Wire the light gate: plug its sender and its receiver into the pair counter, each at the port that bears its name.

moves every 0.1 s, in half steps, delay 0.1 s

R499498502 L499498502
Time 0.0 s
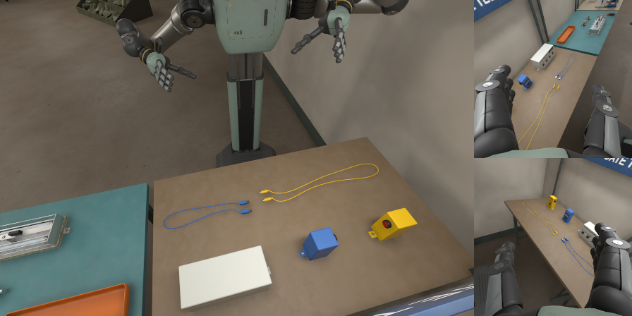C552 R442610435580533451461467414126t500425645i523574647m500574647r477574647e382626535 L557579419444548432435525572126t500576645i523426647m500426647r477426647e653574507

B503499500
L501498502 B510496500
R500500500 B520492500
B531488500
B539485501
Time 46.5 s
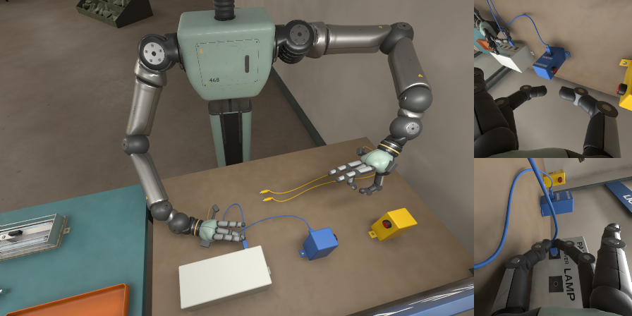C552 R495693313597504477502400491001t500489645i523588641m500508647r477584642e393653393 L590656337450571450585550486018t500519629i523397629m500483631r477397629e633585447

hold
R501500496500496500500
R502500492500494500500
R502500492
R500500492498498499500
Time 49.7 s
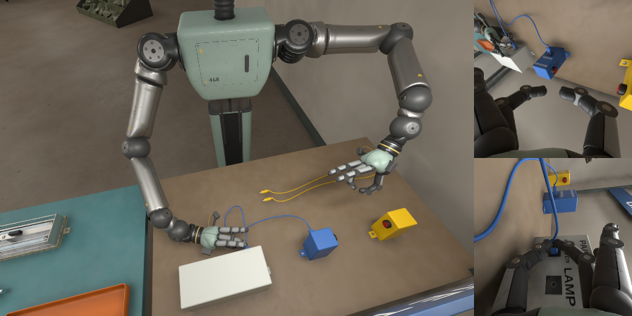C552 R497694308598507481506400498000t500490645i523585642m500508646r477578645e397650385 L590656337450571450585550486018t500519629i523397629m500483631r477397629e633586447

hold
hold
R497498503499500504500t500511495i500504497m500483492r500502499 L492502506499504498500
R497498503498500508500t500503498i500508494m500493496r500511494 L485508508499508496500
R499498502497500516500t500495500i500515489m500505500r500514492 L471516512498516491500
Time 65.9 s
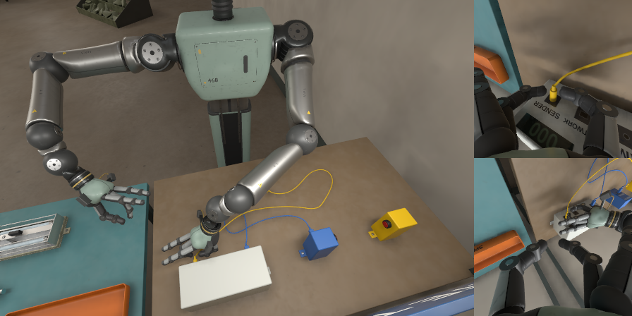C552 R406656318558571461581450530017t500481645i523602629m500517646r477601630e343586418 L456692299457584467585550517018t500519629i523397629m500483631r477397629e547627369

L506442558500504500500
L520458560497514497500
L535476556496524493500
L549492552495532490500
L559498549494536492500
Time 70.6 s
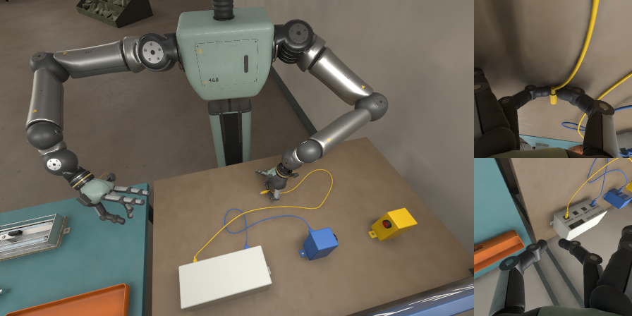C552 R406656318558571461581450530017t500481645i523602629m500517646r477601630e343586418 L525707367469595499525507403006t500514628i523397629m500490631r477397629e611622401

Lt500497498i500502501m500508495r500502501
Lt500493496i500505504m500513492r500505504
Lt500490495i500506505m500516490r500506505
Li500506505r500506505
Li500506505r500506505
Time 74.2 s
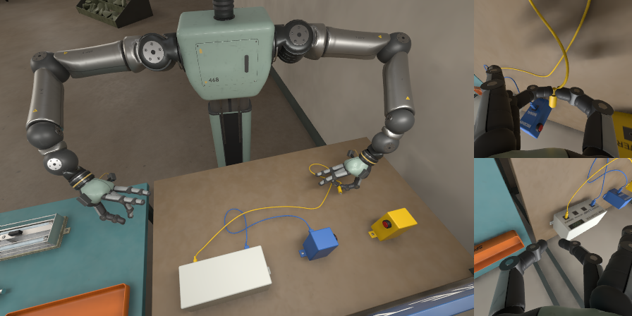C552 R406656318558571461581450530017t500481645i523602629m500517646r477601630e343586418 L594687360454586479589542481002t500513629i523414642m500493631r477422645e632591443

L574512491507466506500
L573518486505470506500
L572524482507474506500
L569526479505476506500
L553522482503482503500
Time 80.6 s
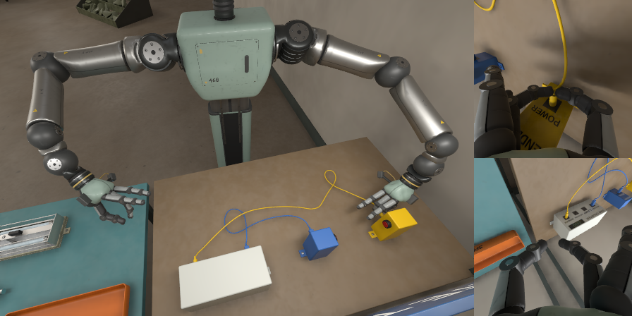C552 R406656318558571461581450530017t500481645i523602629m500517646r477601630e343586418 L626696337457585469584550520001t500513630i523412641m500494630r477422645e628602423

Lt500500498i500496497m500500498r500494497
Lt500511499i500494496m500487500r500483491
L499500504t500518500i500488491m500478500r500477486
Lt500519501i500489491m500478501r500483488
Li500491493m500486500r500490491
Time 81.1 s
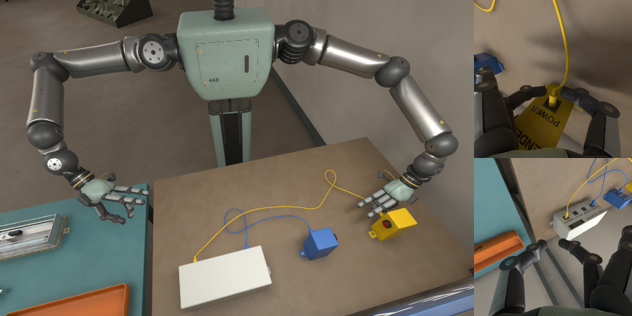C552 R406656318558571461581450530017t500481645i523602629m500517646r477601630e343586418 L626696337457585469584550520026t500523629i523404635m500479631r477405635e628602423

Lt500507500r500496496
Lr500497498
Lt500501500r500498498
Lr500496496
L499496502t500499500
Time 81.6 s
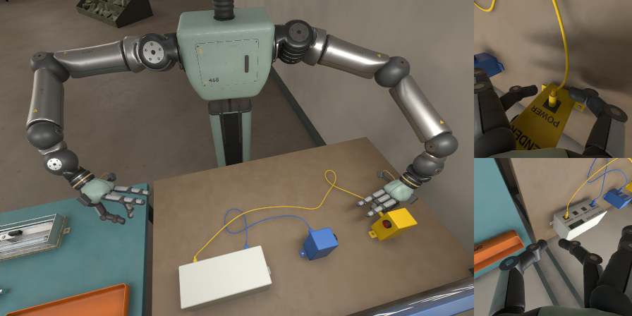C552 R406656318558571461581450530017t500481645i523602629m500517646r477601630e343586418 L626696337457585469584550520046t500533629i523399630m500470630r477401632e628602423

L501494502
L505488506
L509476511
L511464520
L507454533
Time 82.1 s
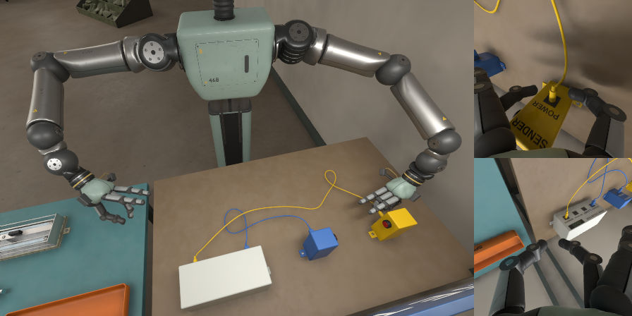C552 R406656318558571461581450530017t500481645i523602629m500517646r477601630e343586418 L627693338457585469584550520045t500532629i523399630m500470630r477398629e628601424

L499446546
L492440556499500502500
L489434566
L485430571
L483432572
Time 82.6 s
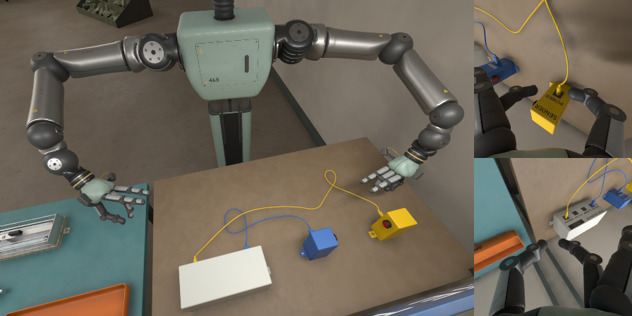C552 R406656318558571461581450530017t500481645i523602629m500517646r477601630e343586418 L626677352457585468584550520045t500532629i523399630m500470630r477398629e632591440

L484436566
L487442559
L489458543
L492474527
L497490512
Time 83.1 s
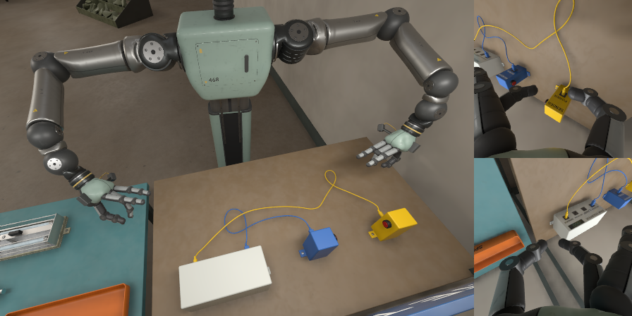C552 R406656318558571461581450530017t500481645i523602629m500517646r477601630e343586418 L623663367457585469584550520045t500532629i523399630m500470630r477398629e631578459

L499496504
hold
hold
hold
hold
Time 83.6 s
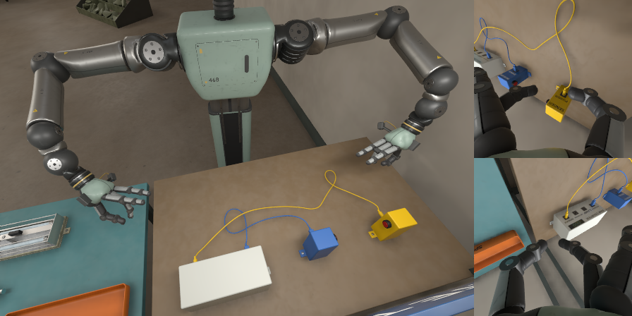C552 R406656318558571461581450530017t500481645i523602629m500517646r477601630e343586418 L623662368457585469584550520045t500532629i523399630m500470630r477398629e631577460

hold
hold
hold
hold
hold
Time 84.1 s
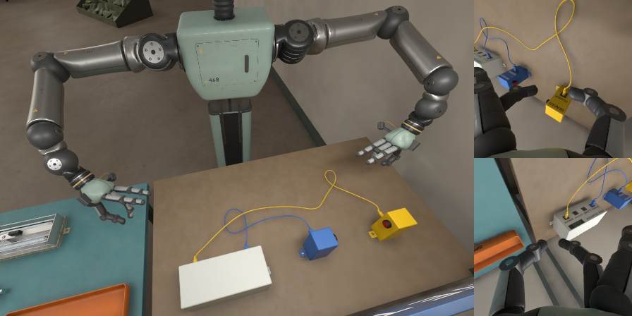C552 R406656318558571461581450530017t500481645i523602629m500517646r477601630e343586418 L623662368457585469584550520045t500532629i523399630m500470630r477398629e631577460

done
